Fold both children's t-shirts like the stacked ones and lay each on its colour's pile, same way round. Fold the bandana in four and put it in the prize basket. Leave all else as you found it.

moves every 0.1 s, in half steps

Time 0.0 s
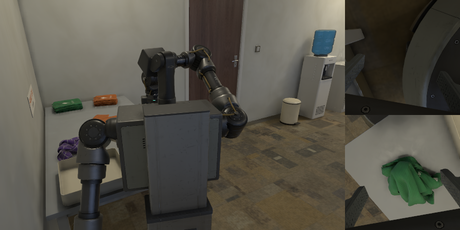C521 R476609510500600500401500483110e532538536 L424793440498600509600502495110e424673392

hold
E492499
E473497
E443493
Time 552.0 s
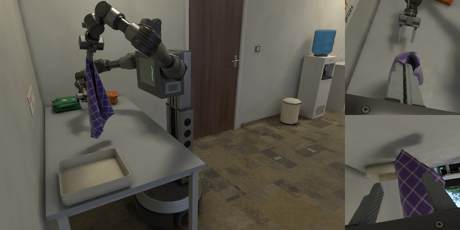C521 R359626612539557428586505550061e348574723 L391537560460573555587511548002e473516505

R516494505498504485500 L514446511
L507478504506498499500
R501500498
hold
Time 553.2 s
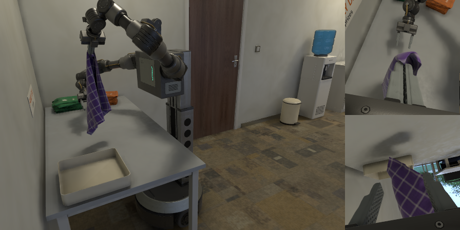C521 R362625613541554427587500549061e349575725 L393530561459570558586507551002e474514506

hold
hold
hold
hold
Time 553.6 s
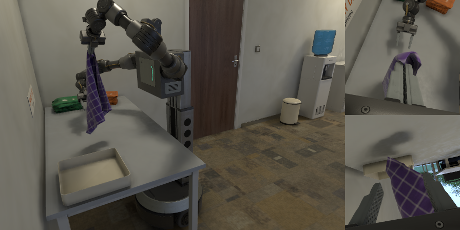C521 R362625613541554427587500549061e349575725 L393530561459570558586507551002e474514506

hold
hold
hold
hold
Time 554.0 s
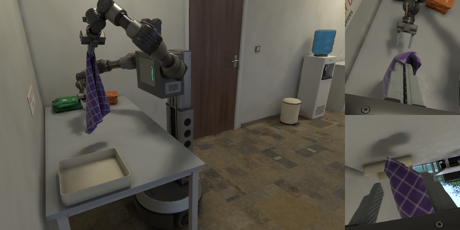C521 R362625613541554427587500549061e349575725 L393530561459570558586507551002e474514506

hold
hold
hold
hold
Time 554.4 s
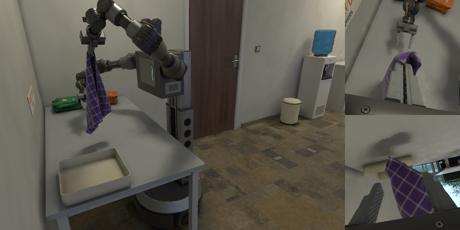C521 R362625613541554427587500549061e349575725 L393530561459570558586507551002e474514506

hold
hold
hold
hold
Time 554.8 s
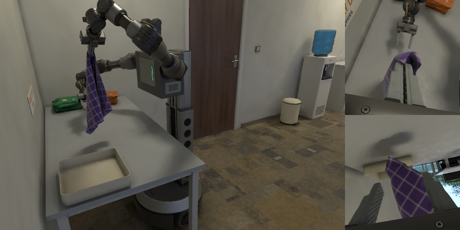C521 R362625613541554427587500549061e349575725 L393530561459570558586507551002e474514506

hold
hold
hold
hold
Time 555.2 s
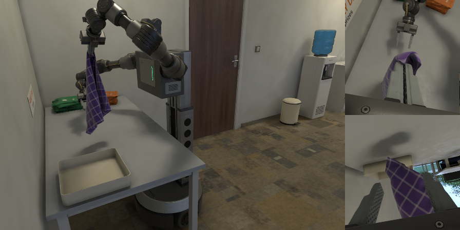C521 R362625613541554427587500549061e349575725 L393530561459570558586507551002e474514506

hold
hold
hold
hold
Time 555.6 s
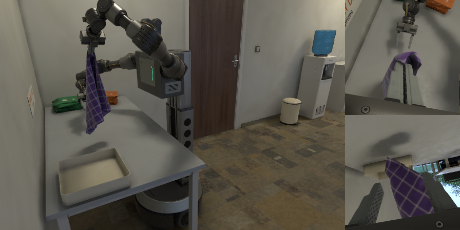C521 R362625613541554427587500549061e349575725 L393530561459570558586507551002e474514506

hold
hold
hold
hold
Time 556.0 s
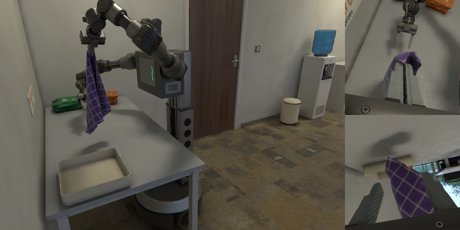C521 R362625613541554427587500549061e349575725 L393530561459570558586507551002e474514506

hold
hold
hold
hold
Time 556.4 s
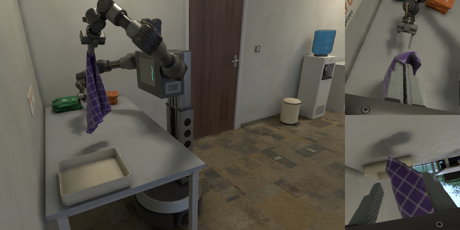C521 R362625613541554427587500549061e349575725 L393530561459570558586507551002e474514506

hold
hold
R500498500499500502494 L500500500500498500500
R500496496497496512500 L495500497502494497500e503492502
R503492492492494523500 L489500495503488492500e503486507
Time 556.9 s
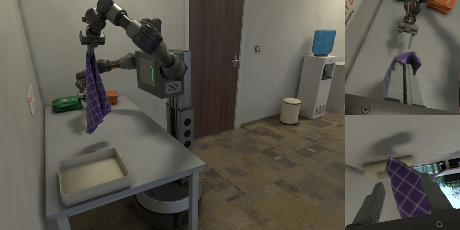C521 R362625612541554426587502549055e349575725 L392531561459570558585507552002e474514506

R503490488490492531500 L487498494505484489500e501482510
R503490488491490532500 L485498493505482489500e498486511
R501488487493490533500 L485500493504482490500
R500490488494490532500 L485502493504484490500
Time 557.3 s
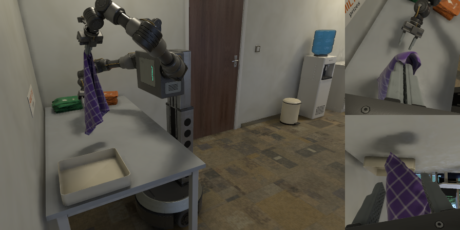C521 R362623610532558425580526555055e348573724 L389531560458572555578498563002e474511508

R502490489492490531500 L485500493504484490500
R502490489492490531500 L487498494505484489500
R503488488493490533500 L487498494504484490500
R501488487495490535500 L487500494505482492500e497490508
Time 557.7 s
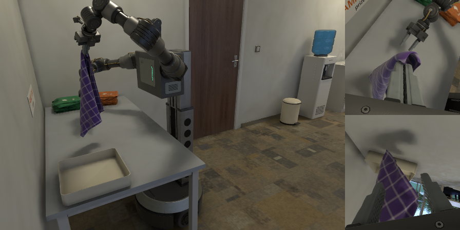C521 R362621608525561425570543558055e347571722 L387530559457573553571492570002e471509509

R503490488496488533500e494482487 L487500491505482492500e500488507
R503490488495488530500 L487500491505482492500e499486509
R503490488494488532500 L487500491505484492500
R500490488496490533500 L487500494505484492500
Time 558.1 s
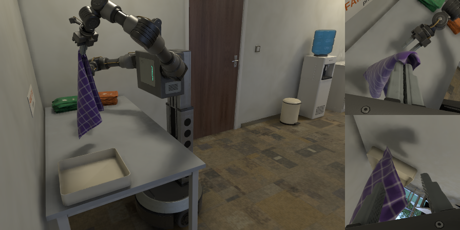C521 R363619605517563424551560561055e346568720 L384531557455574550561484578002e471507511

R500490488497488534500 L486500496505482492500
R501488487498488532500 L485500493504482490500
R503490488498488532500 L485500493505482492500
R503488488498488532500 L485500493505484492500e494488513
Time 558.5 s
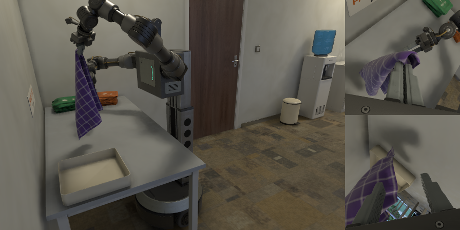C521 R363617602508565425531570564055e345566716 L381531556454575547550478584002e469506513

R502490489498488532500 L487500494505482492500e497486512
R503490488498488532500 L487498494505484492500e497486512
R503490488498488532500 L487500494505482492500e494492510
R504490486500488533495 L487500491505482492500
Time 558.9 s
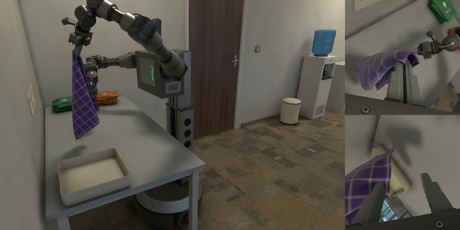C521 R363615600501565424513575565055e344564712 L378531555454576545540473587002e468504515

R511490483503488533500 L487500491505482492500
R518490479504488531500 L485500493504482493500
R524490477505488529500 L485502493504482493500
R524490477507488530500 L485502493506482494500
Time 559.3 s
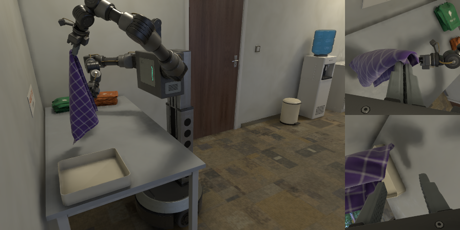C521 R367613596492567426489573567050e342561704 L375531553452578541526468591002e466504517

R524490477507488530500 L487502491506482494500
R525490476507488530500e498460428 L485502493506482494500e496492507
R525490476508488529500 L487502494504482493500e498488511
R525490476508488529500 L487502494503482495500e498490511
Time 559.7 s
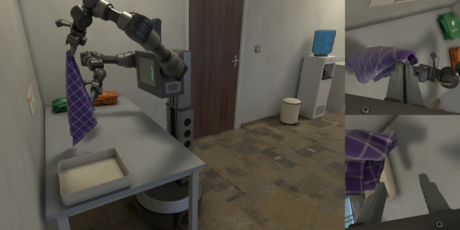C521 R371611591485568429469565569050e342554690 L372531552451578538513463592002e465502519

R524492477509488530500 L485502493505480496500e495496508
R524490477509486530500 L485502493506480494500e491498506
R525490476509486530500 L487502491506482494500
R525490476509488530500 L487502491505482496500
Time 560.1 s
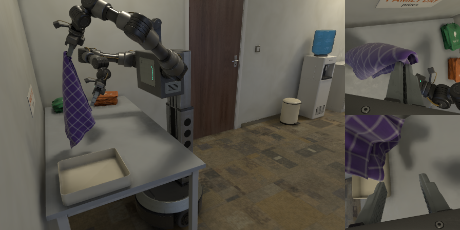C521 R375609587478569431452554569050e345545674 L370532551449579535502460592002e463502520

R524492477511488531500 L485502493505482496500
R524488477512488529500 L485500493506482494500
R524490477512486529500 L485502493506482494500
R525490476512486529500e554440418 L484502495505482496500
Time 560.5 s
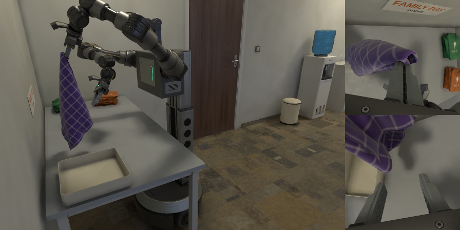C521 R380608583470569434437538568050e352536657 L367532549448579532489457590002e461502522

R525492476512488529500e567428417 L484502495505480496500
R525490476513488527500e578422422 L487500494507480497500
R526490478513488527500e583428429 L488500492507482497500
R526490478513488527500e587432434 L488500492507482497500
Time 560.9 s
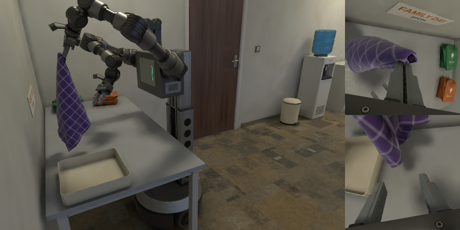C521 R385606577462568437425516564050e366522642 L363533548446579528475453585002e459502523

R524490477513488527500e592440438 L485502493507482497500
R521490478514488526500e581456447 L486502496507482497500
R516494486510492518500 L490502496504488498500
hold
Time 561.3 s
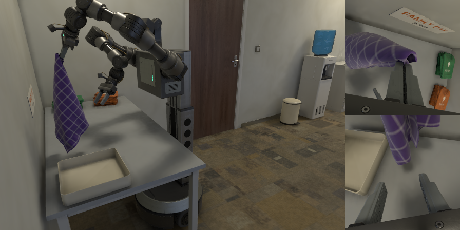C521 R389604574456567440419500559050e381513631 L361533546445580525466451580002e457503524

hold
hold
hold
hold
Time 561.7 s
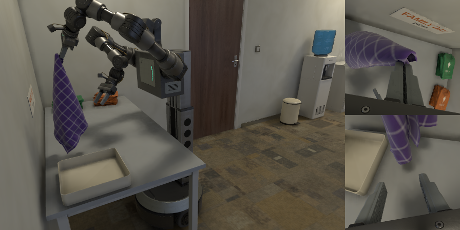C521 R389604574456567440419500559050e381513631 L361533547445580525466451580002e457503524

hold
hold
hold
hold
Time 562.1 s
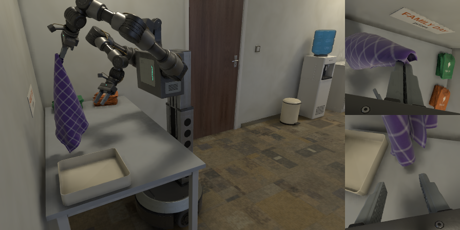C521 R389604574456567440419500559050e381513631 L361533547445580525466451580002e457503524

hold
hold
hold
hold
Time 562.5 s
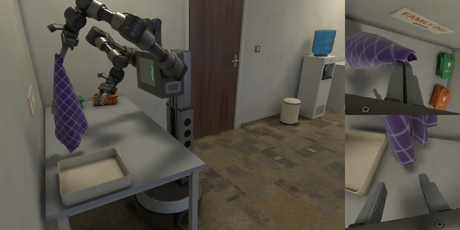C521 R389604574456567440419500559050e381513631 L361533547445580525466451580002e457503524

hold
hold
hold
hold
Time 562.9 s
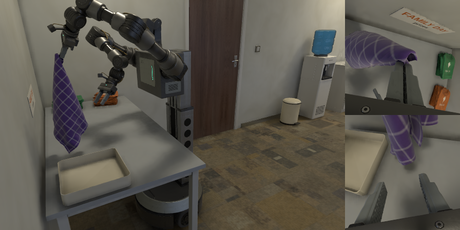C521 R389604574456567440419500559050e381513631 L361533547445580525466451580002e457503524

hold
hold
hold
hold
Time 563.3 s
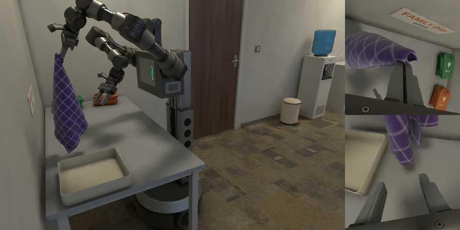C521 R389604574456567440419500559050e381513631 L361533547445580525466451580002e457503524

hold
hold
hold
hold
hold
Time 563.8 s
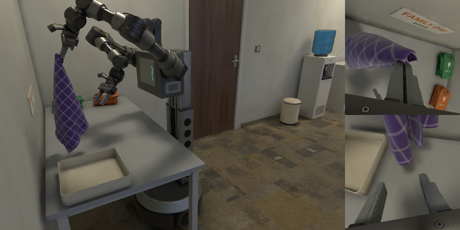C521 R389604574456567440419500559050e381513631 L361533547445580525466451580002e457503524

hold
hold
hold
hold
hold
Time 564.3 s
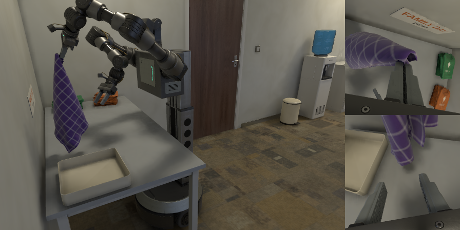C521 R389604574456567440419500559050e381513631 L361533547445580525466451580002e457503524

hold
hold
hold
hold
R489528495491502506496
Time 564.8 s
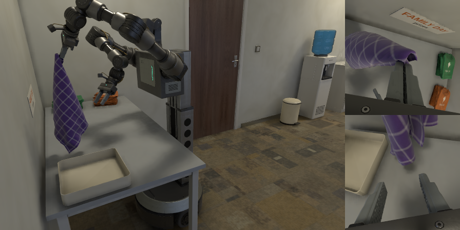C521 R389604574456567440419500559050e381513631 L361533547445580525466451580002e457503524

R477554492483504513500
R470572491478504517500
R471566489476504515500
R484544492484502511500
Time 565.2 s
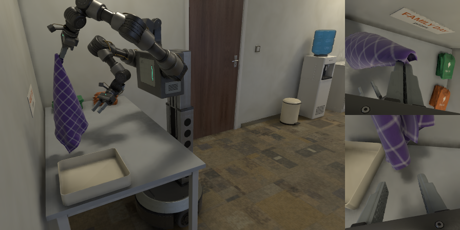C521 R383618572448552432421501561046e387527619 L361533546445580525466451580002e457503524

R495518497
hold
hold
hold
